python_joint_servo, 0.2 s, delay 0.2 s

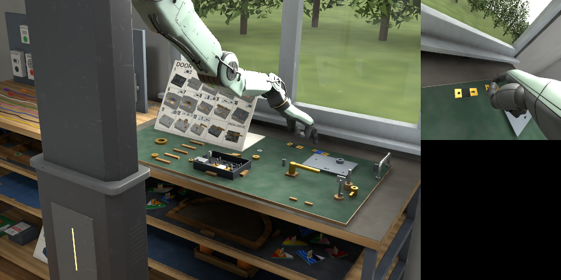R joints 1 43 33 -34 -55 64, 799 -97 51, 0 0 -100, 64 -77 0, 0, tips 42 93 114, 37 132 145, 7 48 77, -13 45 71. Torso joints 807. Base. Camera -799 -758 735, 78 51 -37, 55 -83 1
arm.servo_j([0.021, 0.750, 0.569, -0.599, -0.952, 1.123])
arm.gripper.move(0.000)
arm.move_thumb(0.042, 0.093, 0.114)
arm.move_index(0.037, 0.132, 0.145)
arm.move_middle(0.007, 0.048, 0.077)
arm.move_ring(-0.013, 0.045, 0.071)
torso.move(0.807)
base.move(0.000, 0.000, 0.000)

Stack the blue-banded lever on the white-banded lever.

arm.servo_j([0.021, 0.730, 0.637, -0.582, -0.991, 1.092])
arm.move_middle(0.007, 0.048, 0.078)
arm.move_ring(-0.013, 0.046, 0.071)
torso.move(0.798)
